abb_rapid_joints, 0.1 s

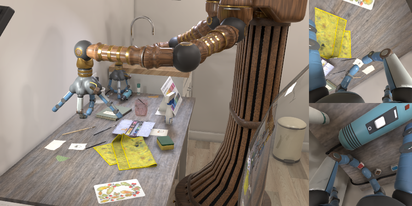R joints 62 63 -90 73 62 -82 6, 716 -526 8, 0 -4 -100, 99 13 0, 19, tips 0 -19 163, 145 0 158, 0 19 163, -142 0 161. L joints 63 82 -90 85 82 -89 -78, 723 498 219, 0 0 -100, 17 99 0, 20, tips 0 20 163, 146 0 157, 0 -20 163, -146 0 157. Torso joints 345. Base. Camera 417 1830 749, 1 -95 -33, -100 -2 3
T_ROB_R: MoveAbsJ [61.6,62.9,-90.3,72.7,62.0,-81.9,6.2], vmax, fine, tool0;
T_ROB_R: g_MoveTo 18.7;
T_ROB_R: Set_thumb [0.0,-19.0,162.9];
T_ROB_R: Set_index [145.0,0.0,158.5];
T_ROB_R: Set_middle [0.2,19.3,162.9];
T_ROB_R: Set_ring [-142.1,0.1,161.1];
T_ROB_L: MoveAbsJ [62.8,82.2,-89.5,84.9,82.2,-89.4,-77.5], vmax, fine, tool0;
T_ROB_L: g_MoveTo 20.4;
T_ROB_L: Set_thumb [0.0,19.9,163.2];
T_ROB_L: Set_index [146.1,0.0,157.3];
T_ROB_L: Set_middle [0.4,-20.1,163.3];
T_ROB_L: Set_ring [-146.2,0.0,157.5];
Set_torso [345.4];
Set_base [0.0,0.0,0.0];

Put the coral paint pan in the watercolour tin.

T_ROB_R: g_MoveTo 18.1;
T_ROB_R: Set_thumb [0.0,-19.5,162.9];
T_ROB_R: Set_index [146.6,0.0,157.6];
T_ROB_R: Set_middle [0.2,18.3,162.9];
T_ROB_R: Set_ring [-146.1,0.2,157.1];
T_ROB_L: Set_thumb [0.0,20.0,163.1];
T_ROB_L: Set_ring [-145.6,0.0,157.0];
